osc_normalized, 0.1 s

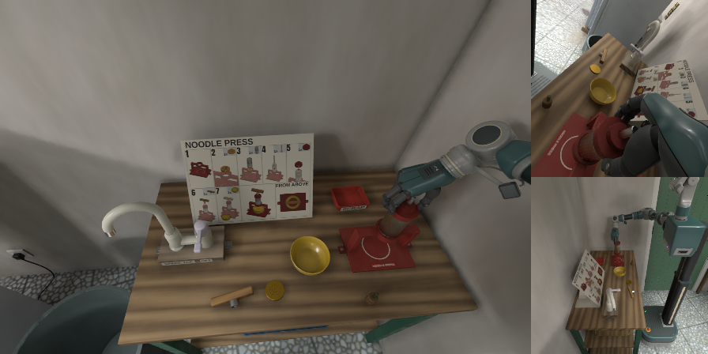R 455 -390 1031, -1 0 -100, 3 100 0, 61, tips 15 6 124, 24 82 126, 6 82 126, -10 40 66, -22 39 59. Base. Camera 131 -12 1542, 66 -5 -75, -7 -100 0

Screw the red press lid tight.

[-0.001, -0.005, -0.003, -0.001, 0.004, -0.307, 0.08, 0.000, 0.025, -0.002, 0.000, -0.016, -0.003, 0.000, -0.012, -0.002, 0.000, 0.000, 0.000, 0.000, 0.000, 0.000, 0.000, 0.000, 0.000]
